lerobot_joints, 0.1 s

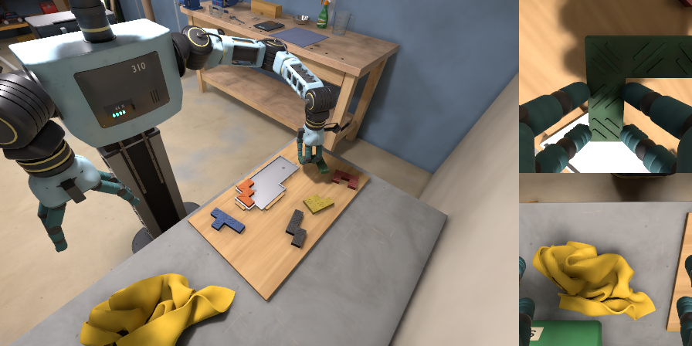R joints -14 134 30 129 -50 71 139, 351 -214 247, 0 0 -100, 0 100 0, 112, tips 19 -66 131, 19 66 131, -19 66 131, -19 -66 131. L joints 52 71 -57 102 -102 89 -9, 452 374 74, 0 1 -100, 80 -60 0, 22, tips 19 19 130, 19 -19 130, -19 -19 131, -19 19 130. Torso joints 721. Base. Camera 734 -195 634, -45 52 -73, 73 68 3
{"right_j1.pos": -13.7, "right_j2.pos": 133.9, "right_j3.pos": 29.5, "right_j4.pos": 129.3, "right_j5.pos": -49.9, "right_j6.pos": 71.4, "right_j7.pos": 139.5, "right_grip.pos": 100, "right_thumb_x.pos": 18.6, "right_thumb_y.pos": -65.9, "right_thumb_z.pos": 131.2, "right_index_x.pos": 18.6, "right_index_y.pos": 65.7, "right_index_z.pos": 131.2, "right_middle_x.pos": -18.6, "right_middle_y.pos": 65.7, "right_middle_z.pos": 131.2, "right_ring_x.pos": -18.6, "right_ring_y.pos": -65.7, "right_ring_z.pos": 131.2, "left_j1.pos": 52.2, "left_j2.pos": 71.2, "left_j3.pos": -56.8, "left_j4.pos": 102.3, "left_j5.pos": -102.4, "left_j6.pos": 89.4, "left_j7.pos": -9.3, "left_grip.pos": 20, "left_thumb_x.pos": 18.7, "left_thumb_y.pos": 19.2, "left_thumb_z.pos": 130.3, "left_index_x.pos": 18.6, "left_index_y.pos": -18.8, "left_index_z.pos": 130.3, "left_middle_x.pos": -18.6, "left_middle_y.pos": -18.5, "left_middle_z.pos": 130.7, "left_ring_x.pos": -18.6, "left_ring_y.pos": 19.5, "left_ring_z.pos": 130.4, "t1.pos": 721.3, "forward.pos": 0.0, "left.pos": 0.0, "turn_left.pos": 0.0}

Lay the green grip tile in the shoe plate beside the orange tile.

{"right_j1.pos": -13.7, "right_j2.pos": 133.9, "right_j3.pos": 29.5, "right_j4.pos": 129.3, "right_j5.pos": -50.0, "right_j6.pos": 71.4, "right_j7.pos": 139.5, "right_grip.pos": 100, "right_thumb_x.pos": 18.6, "right_thumb_y.pos": -65.8, "right_thumb_z.pos": 131.2, "right_index_x.pos": 18.6, "right_index_y.pos": 65.7, "right_index_z.pos": 131.2, "right_middle_x.pos": -18.6, "right_middle_y.pos": 65.7, "right_middle_z.pos": 131.2, "right_ring_x.pos": -18.6, "right_ring_y.pos": -65.7, "right_ring_z.pos": 131.2, "left_j1.pos": 51.2, "left_j2.pos": 68.9, "left_j3.pos": -56.0, "left_j4.pos": 107.0, "left_j5.pos": -103.4, "left_j6.pos": 91.1, "left_j7.pos": 24.4, "left_grip.pos": 6, "left_thumb_x.pos": 18.7, "left_thumb_y.pos": 10.4, "left_thumb_z.pos": 127.8, "left_index_x.pos": 18.6, "left_index_y.pos": -4.6, "left_index_z.pos": 125.6, "left_middle_x.pos": -18.6, "left_middle_y.pos": -3.7, "left_middle_z.pos": 125.2, "left_ring_x.pos": -18.6, "left_ring_y.pos": 4.7, "left_ring_z.pos": 125.6, "t1.pos": 721.3, "forward.pos": -0.1, "left.pos": 0.0, "turn_left.pos": 0.0}
